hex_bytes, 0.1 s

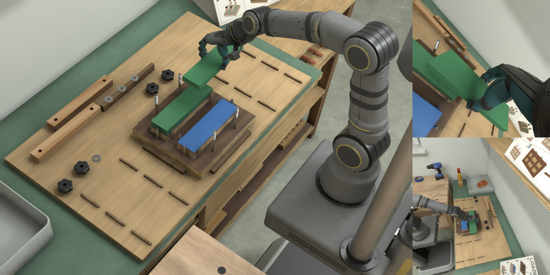R 88 1139 1187, -1 100 1, -80 -1 60, 50, tips 13 7 105, 18 69 105, 3 70 105. Base. Camera 1326, 5 78 63, 100 -6 0

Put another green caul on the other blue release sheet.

8EE75D812800800800907800800800800800800800800800800800800
